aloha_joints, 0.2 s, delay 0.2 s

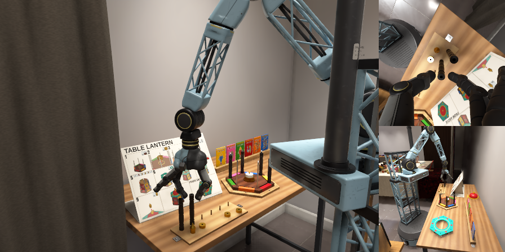R joints -70 35 -10 125 16 21 -7, 309 461 932, 0 0 -100, 58 81 0, 29, tips 0 -27 176, 30 125 157, 0 25 178, -30 122 159. Torso joints 602. Base. Camera -551 699 1377, 94 -26 -21, -27 -96 -2
[-1.217, 0.617, -0.166, 2.174, 0.272, 0.367, -0.125, 0.19, 0.000, -0.027, 0.176, 0.030, 0.125, 0.157, 0.000, 0.025, 0.178, -0.030, 0.122, 0.159, 0.602, 0.000, 0.000, 0.000]

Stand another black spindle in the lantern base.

[-1.207, 0.636, -0.155, 2.175, 0.277, 0.345, -0.131, 0.09, 0.000, -0.019, 0.176, 0.030, 0.125, 0.157, 0.000, 0.016, 0.178, -0.030, 0.125, 0.157, 0.602, 0.000, 0.000, 0.000]
